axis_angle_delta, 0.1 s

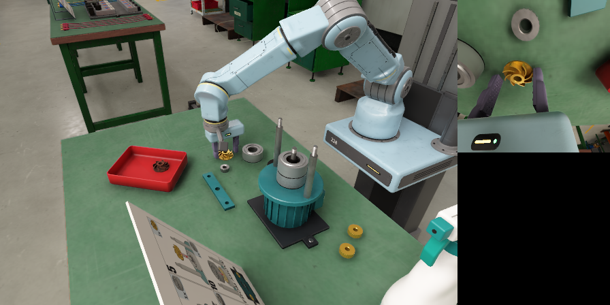R 630 -51 840, -1 0 -100, 100 0 -1, 52. Camera 901 626 1364, -33 -74 -58, -90 43 -2

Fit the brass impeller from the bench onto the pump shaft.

position: -0.3 0.0 -0.3; rotation: -0.19 -0.89 0.41 0.1
